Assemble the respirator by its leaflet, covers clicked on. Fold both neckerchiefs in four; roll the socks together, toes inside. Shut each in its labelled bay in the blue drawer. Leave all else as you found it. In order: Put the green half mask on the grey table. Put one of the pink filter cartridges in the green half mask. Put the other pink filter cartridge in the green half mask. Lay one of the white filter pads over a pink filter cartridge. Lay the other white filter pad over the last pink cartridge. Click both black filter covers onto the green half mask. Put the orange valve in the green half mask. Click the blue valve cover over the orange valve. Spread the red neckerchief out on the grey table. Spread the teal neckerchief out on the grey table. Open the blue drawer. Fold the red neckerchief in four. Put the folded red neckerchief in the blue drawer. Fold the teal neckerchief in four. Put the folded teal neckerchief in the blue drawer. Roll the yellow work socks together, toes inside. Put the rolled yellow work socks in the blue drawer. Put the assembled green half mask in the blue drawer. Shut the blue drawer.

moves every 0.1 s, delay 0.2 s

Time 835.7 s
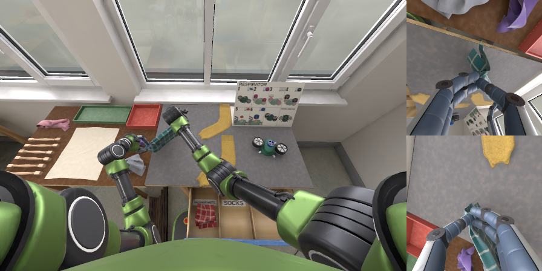C557 R462676381505598521544516411000t500491644i512502646m488503647e520635287 L424676344533589531475476594000t500512644i512500645m488499646e448655236 E500557

L500499499
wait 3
R501502500501501501500 L501502499
R501505500502501501500 L502505499500501499500
R503509498 L504509498499501499500
R505511496502500500500 L505511496498501499500
R508510493502500500500 L507510493497501499500
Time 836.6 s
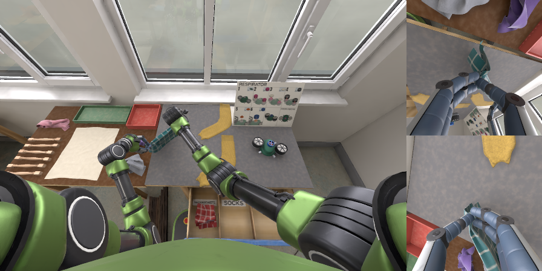C557 R462677381505598522543517411000t500491644i512502646m488503647e520636286 L424677344534589531475477594000t500512644i512500645m488499646e449655236 E500557

R511509490 L510508490497502499500
R513507488502500501500 L512506488
R514506487 L514506487497502500500
R514506487502501500500 L514506486497502500500
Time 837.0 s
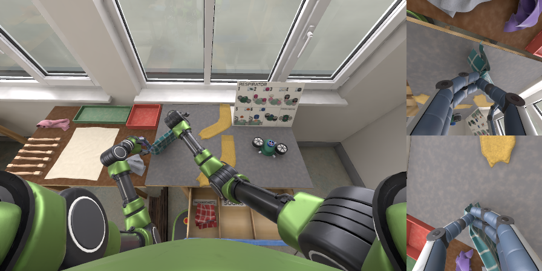C557 R464680379505597523543519412000t500491644i512502646m488503647e523639282 L426680341535589528476480595000t500512644i512500645m488499646e450655234 E500557

R514506487 L514506487497502499500
R513508488502501500500 L512507487497502499500
R513509489 L512508488497502499500
R513511489 L511510488497502500500
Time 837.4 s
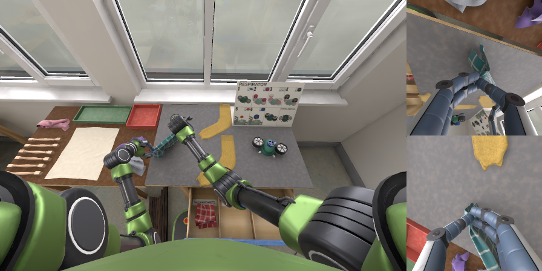C557 R468682375504597525543521412000t500491644i512502646m488503647e527643277 L431682337537590524478483596000t500512644i512500645m488499646e451654230 E500557

R512511489502500500500 L511511489497501500500
R512512489 L511512489497501500500
R512512490502500500500 L511512489497502499500
R512512490 L511512489497502499500
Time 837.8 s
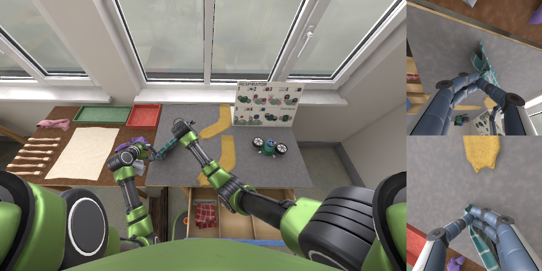C557 R472686371504596527543522412000t500491644i512502646m488503647e531646273 L434686334537591520479487597000t500512644i512500645m488499646e452654227 E500557

R512512490502501501500 L511512489497502499500
R511512490 L511512489497502499500
R512513489 L511512489497502500500
R511512489502500500500 L511512489497502500500
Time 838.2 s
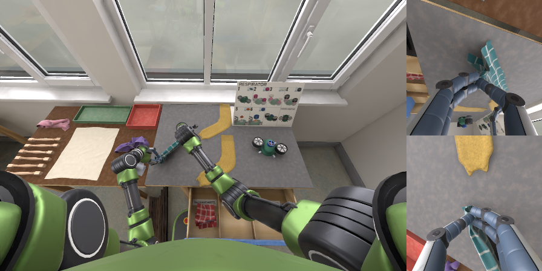C557 R476691367504596528542524413000t500491644i512502646m488503647e535649268 L438690330539591516482491598000t500512644i512500645m488499646e453653224 E500557

R512512489 L511512489497501500500
R511512490 L510512489497501499500
R512513490502501500500 L510512489497502499500
R511512490 L510512489497502499500
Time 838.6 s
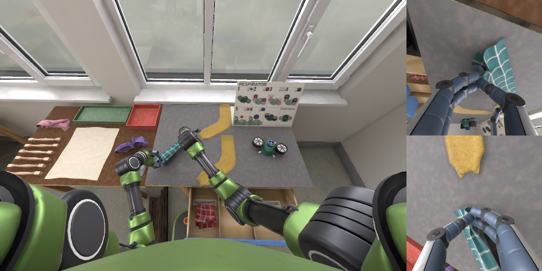C557 R479694364503595530543525413000t500491644i512502646m488503647e538651264 L441694327539591513483494598000t500512644i512500645m488499646e453652222 E500557

R511512489 L510512489497502500500m500517490
R511510490502500500500 L510512489498502500500
R510510491 L509510490498502500500
R509508493 L507508492
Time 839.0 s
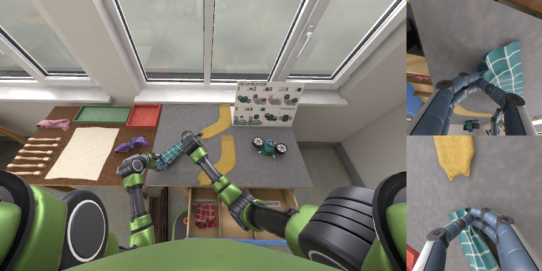C557 R482698361504595531542527413000t500491644i512502646m488503647e542652260 L444698323540591509485497599000t500512644i512500645m488499646e453652219 E500557

R507506495 L505506494498501499500
L503504496
L502502497
hold
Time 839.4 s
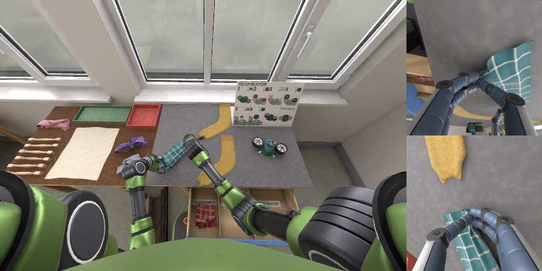C557 R484701358503595532542528414000t500491644i512502646m488503647e544653257 L447701321541591506486499599000t500512644i512500645m488499646e453651218 E500557

R501500500
hold
hold
hold
hold
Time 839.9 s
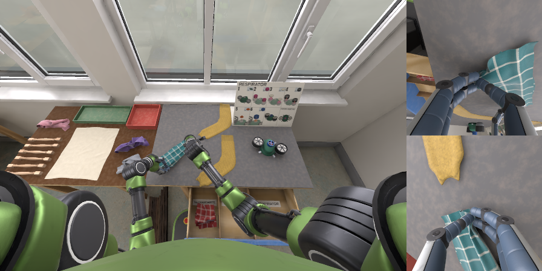C557 R485701358503595532542528414000t500491644i512502646m488503647e544653257 L447701321541591506486500599000t500512644i512500645m488499646e453651218 E500557

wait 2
B498496500
B492486500
B484474501
B480467501
B482469500
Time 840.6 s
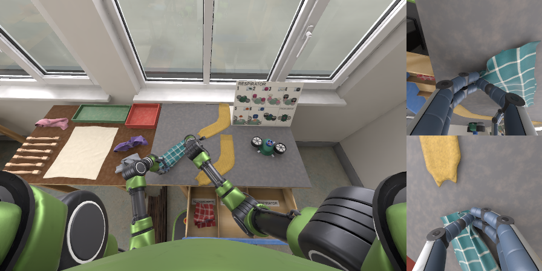C558 R489702356504595532543527414000t500491644i512502646m488503647e549653254 L451702318542591506486500599000t500512644i512500645m488499646e458651214 E500557

B489481500
L497502502500500500500
hold
hold
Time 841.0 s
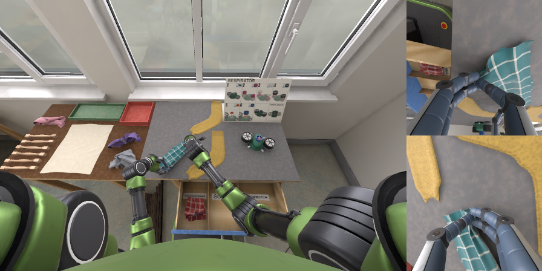C557 R487700361503595532542528414000t500491644i512502646m488503647e544653261 L449700324540591506487499599000t500512644i512500645m488499646e454651222 E500557

hold
hold
hold
hold
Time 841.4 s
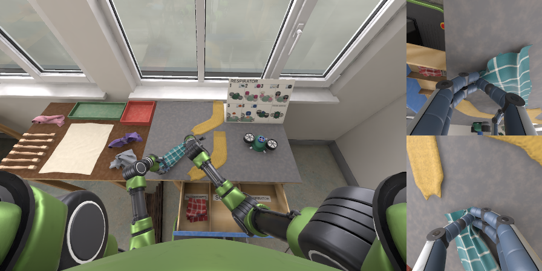C558 R487703359504595532543527414000t500491644i512502646m488503647e547654258 L450703322541591506486500599000t500512644i512500645m488499646e457653219 E500557

hold
hold
hold
hold
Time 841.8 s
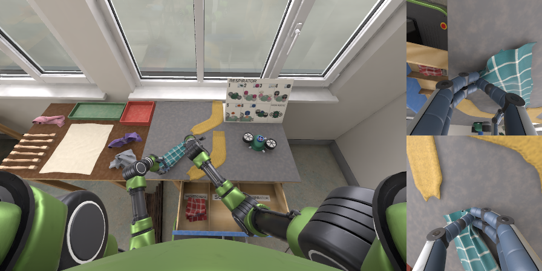C557 R483706361504595532542527414000t500491644i512502646m488503647e541657260 L445706324541591506486500599000t500512644i512500645m488499646e451656221 E500557

hold
R501499499500500500500 L501499499
Rt500520489i500485492m500483491 Lt500480490i500514492m500514492
R501500499t500507496i500499497m500497496 L499500499t500493496i500498497m500498497
